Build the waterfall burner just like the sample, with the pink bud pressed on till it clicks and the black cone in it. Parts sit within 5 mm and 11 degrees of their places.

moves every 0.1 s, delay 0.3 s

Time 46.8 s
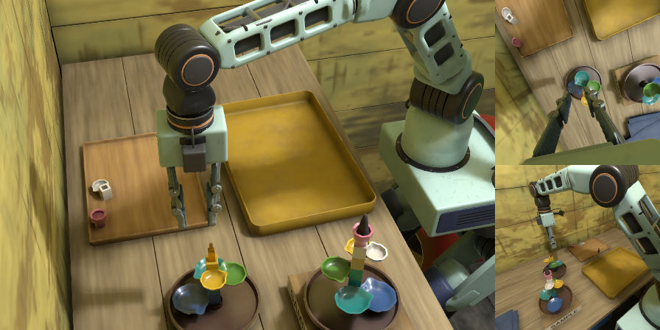C541 R475686438500600501599500516033e553615477

R467518539502491501500
R468518538501491501500
R468517538501491501500
R466518539502491501500
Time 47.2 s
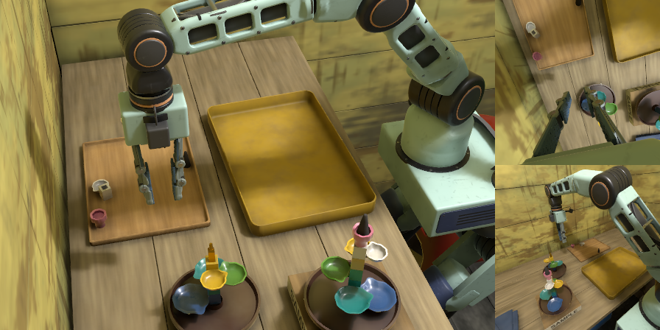C541 R460692455500600502596499527033e543619481

R467518539502491502500
R468519538501491502500
R468521537501492501500
R469526535501492501500
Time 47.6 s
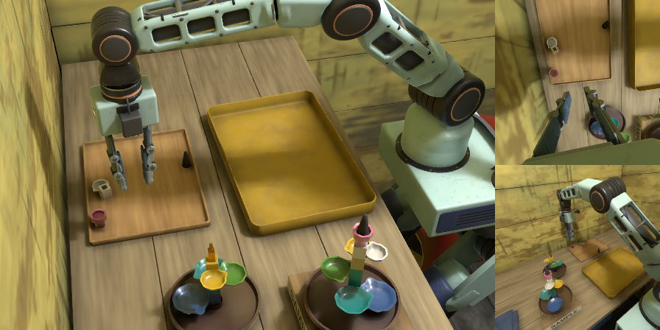C541 R446700472499600504591499540033e532627487

R475531529501493501500
R481534523501495502500
R488531513501497501500
R495521505
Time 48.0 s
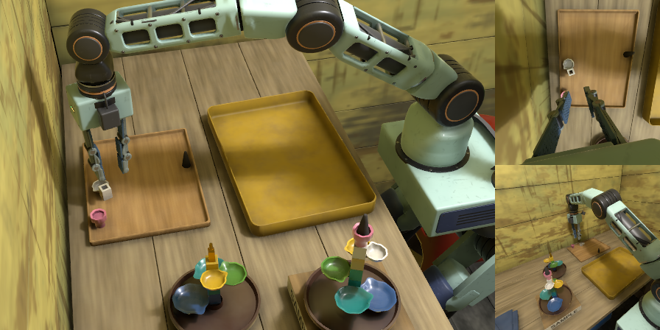C541 R433710488497600505586499552033e521637493

R498510501
hold
hold
hold
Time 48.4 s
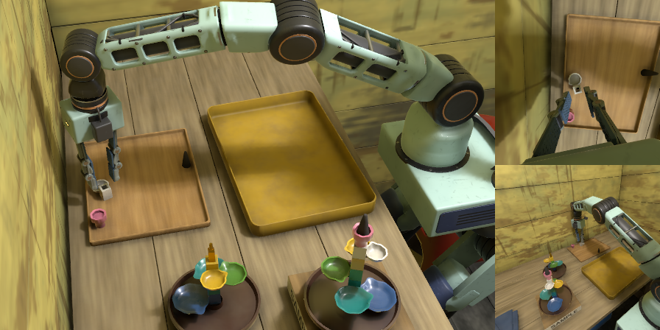C541 R428721493497600506584499555033e518641494

hold
R500505501
R500510502
R500513502
R500511501
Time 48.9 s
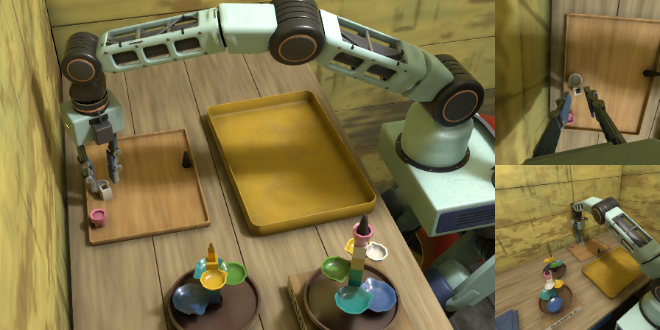C541 R428722493496600506584500555033e518641494

R500506500
hold
R500500500
R500500500
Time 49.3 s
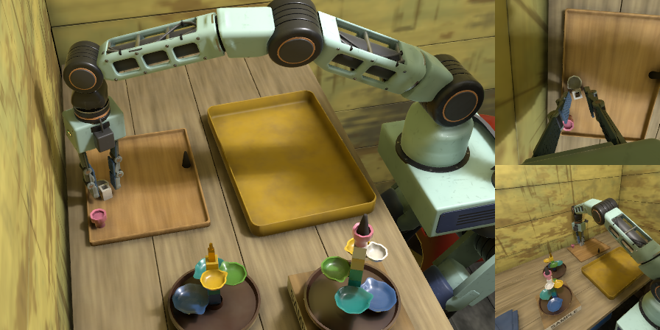C541 R428727493497600506584500555033e518642494

R500500500500499500467
hold
hold
hold
hold
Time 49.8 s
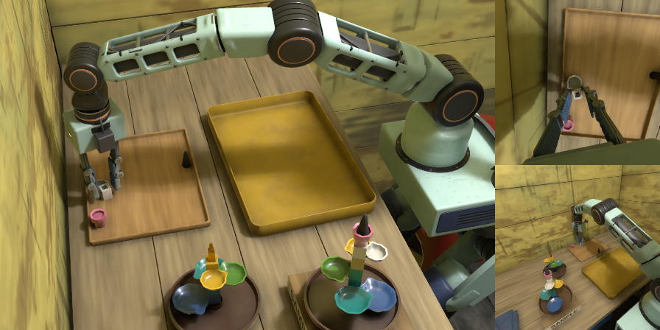C541 R428727493496600506583500556029e518642494

hold
hold
hold
R500489500
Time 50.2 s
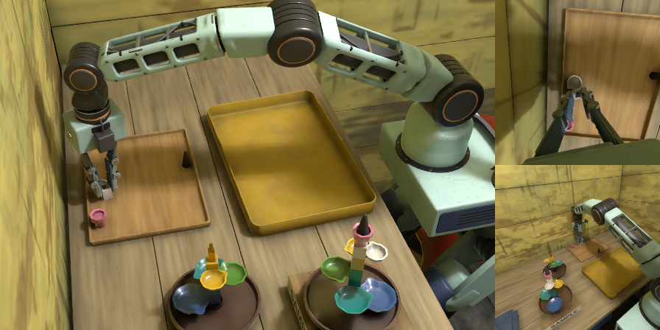C541 R428727493496600506583500556019e518642494

R501477499
R505463495
R510457489500499500500
R518458479500494500500
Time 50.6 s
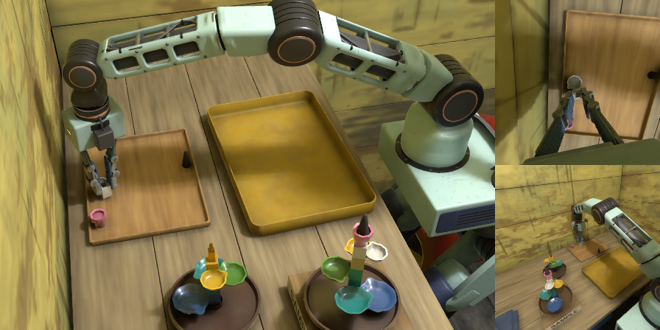C541 R428724493496600506583500556019e518642494

R526465469500489500500
R532472462500485500500
R534476460501482500500
R534478460501478499500
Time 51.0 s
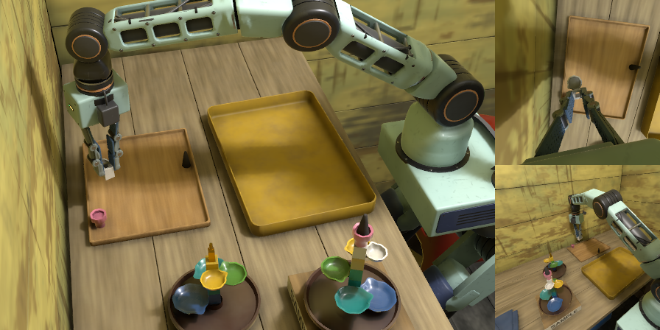C541 R436705485495600505578501562019e526630492

R534479460500476499500
R534478460500475499500
R534478460500475499500
R535480459500475499500
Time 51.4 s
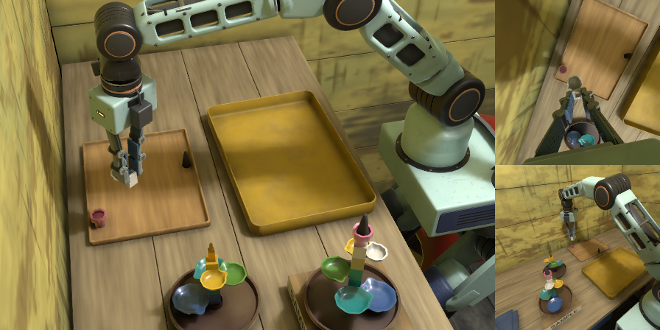C541 R449696469494600505558500581019e537621488

R535482459500475500500
R535485459500477500500
R536488458500478499500
R535493458500482499500
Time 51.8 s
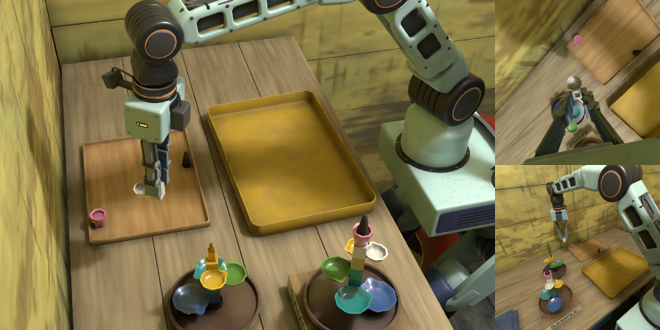C541 R465686450492600502520500598019e550612486

R532497462500487500500
R525499470499491500500
R518500480499495499500e508499493
R508500490
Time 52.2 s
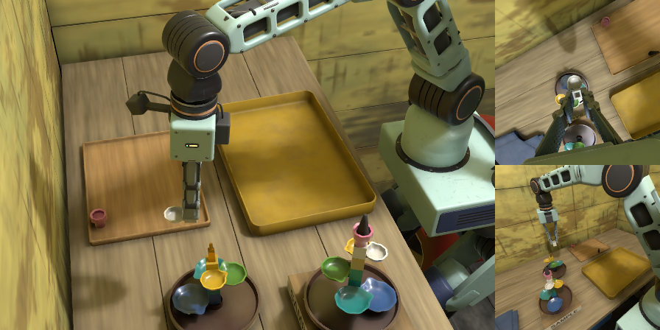C541 R480683432492600500493499600019e557610483

R502500496
hold
R500500501
R500501501
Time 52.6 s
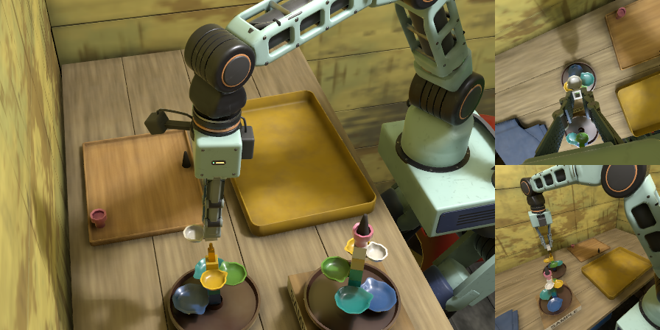C541 R485683426493600499488500599019e559609481

R500505501500499500500
R499510500
R499513500500499501500
R500513500
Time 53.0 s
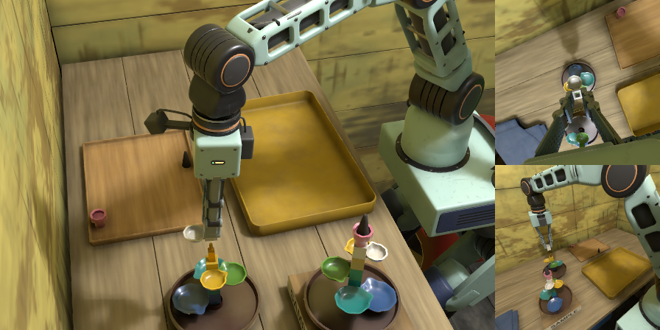C541 R485684427493600499488500599019e559609482

R500512500
R500512500
R500513500
R500513500
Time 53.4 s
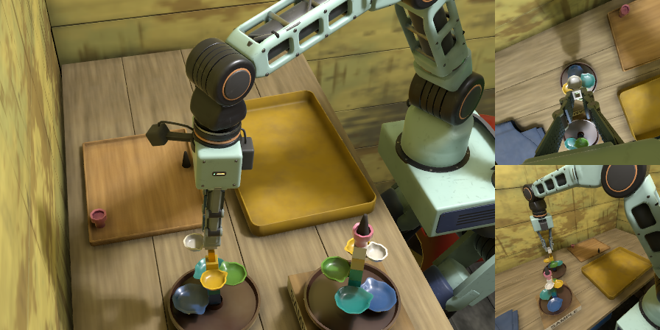C541 R485689427493600499487500599019e559610481

R499513500
R500511500
R500507500
hold
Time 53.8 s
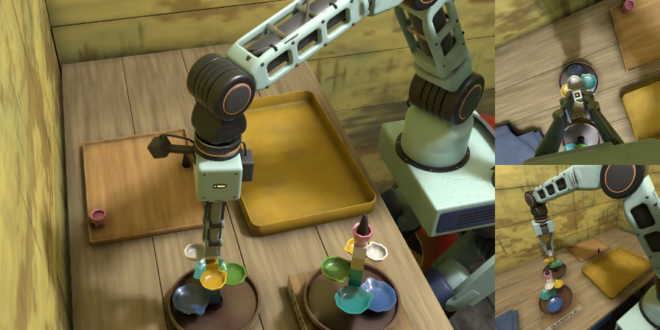C541 R485694427493600499487500599019e559610481

hold
R500501500500500499514
hold
R500501500500500500500
hold
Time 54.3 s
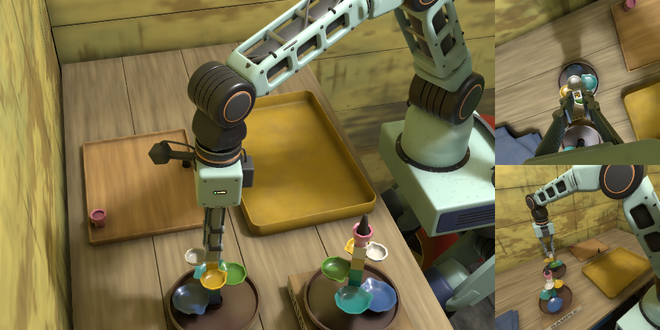C541 R485696427493600499487500599019e558610481

R500499500
hold
hold
hold
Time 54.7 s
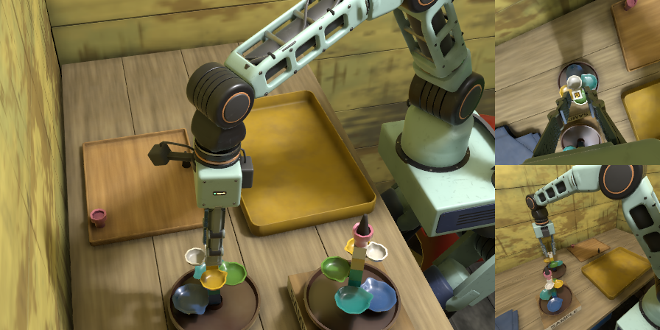C541 R485697427493600499487500599033e558610481

R499490501
R496480503
R485475513
R473478523500499500503
R464490530
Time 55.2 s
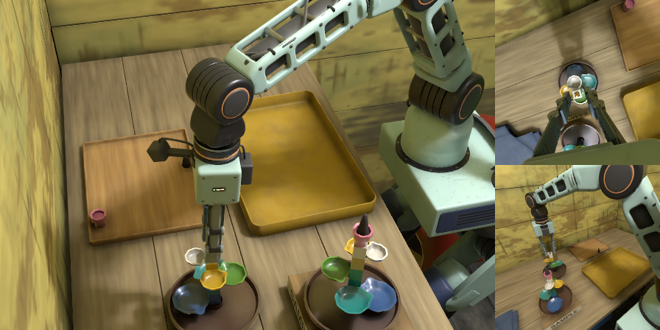C541 R484692427493600499487500599033e558610481

R460504533500499500504
R458514535500499500500
R459518535500498500500
R460520534500498501500
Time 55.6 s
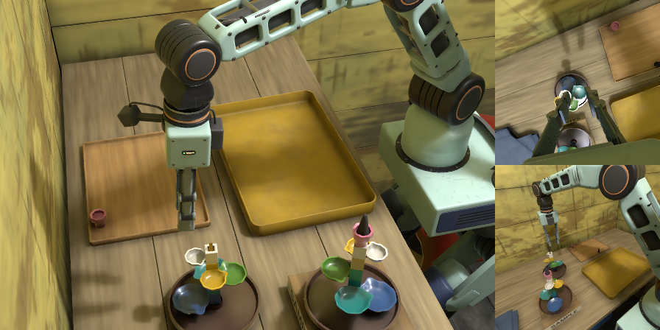C541 R470687439493600499485500599037e551613484

R460521533500498501504
R461521533501498501500
R460523533501498501500
R462525532500498501500
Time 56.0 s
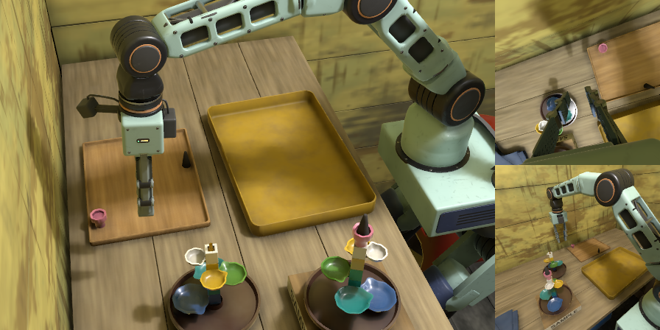C541 R452696454493600498482500598042e539620487

R464528531
R469534526500499501500
R475537520500498501503
R485532511
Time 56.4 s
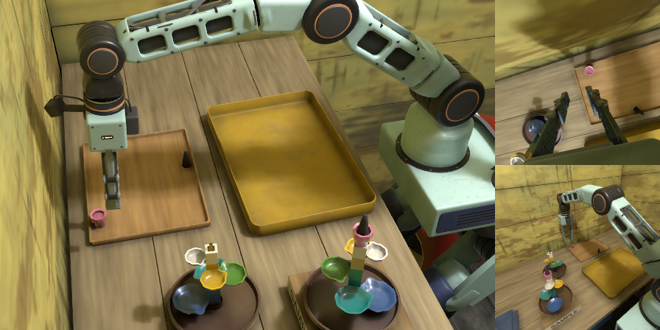C541 R436707468493600499480500598041e526632491

R493524505
R499512500
hold
R500499500
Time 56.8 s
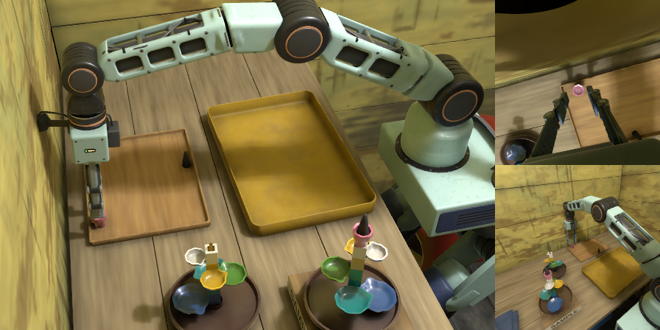C541 R429720474493600498478500598044e519640493

hold
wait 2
R500505501
R500511501
R499514501500500499500
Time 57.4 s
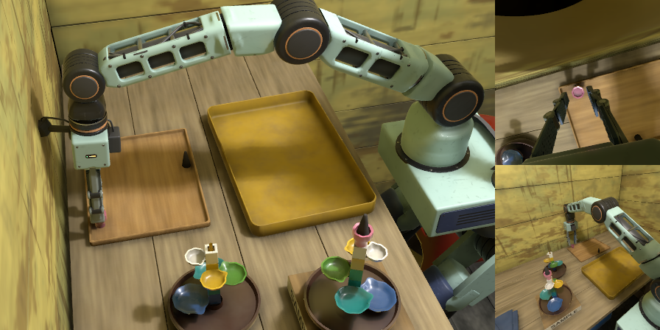C541 R428721474493600499478500598044e519640493

R500511500
R500507500
hold
hold
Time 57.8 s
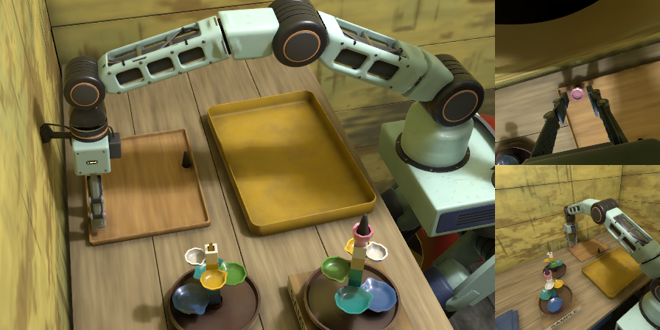C541 R428726474493600499478500598044e518642493

hold
R500499500500500500460
R500500500500500500460
R500500500500500500460
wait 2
R500500500500500500463
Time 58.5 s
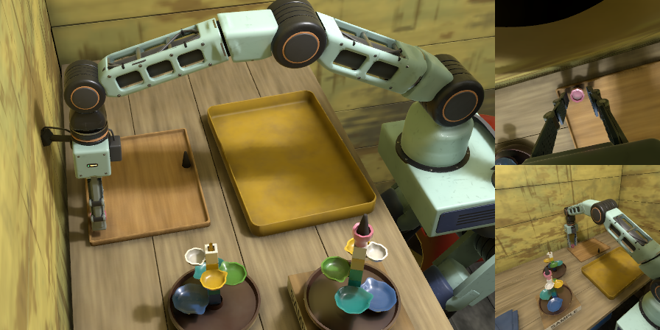C541 R428727474493600499478500598044e518642493

hold
hold
hold
hold
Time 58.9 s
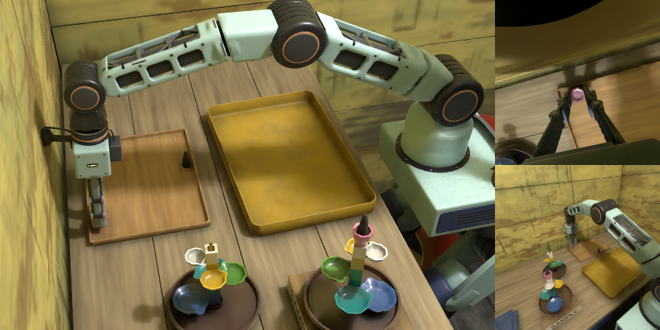C541 R428727474493600499478500598029e518642493

R500489500
R501477500
R505463497
R510456492
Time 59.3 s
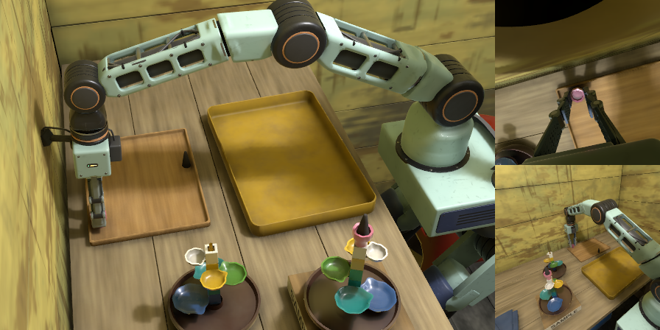C541 R428727474494600499478500598029e518642493

R520455482500499500500
R529462474500498500500
R534468469500496500500
R537471468500496499500
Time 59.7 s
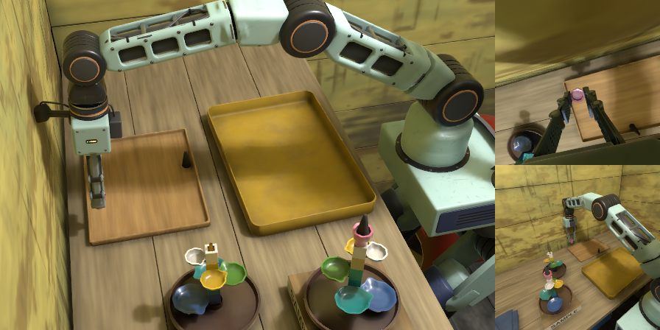C541 R433708471493600498477500597029e523634492

R538473467500495499500
R537474468500495499500
R538476467500495499500
R539478466500495500500
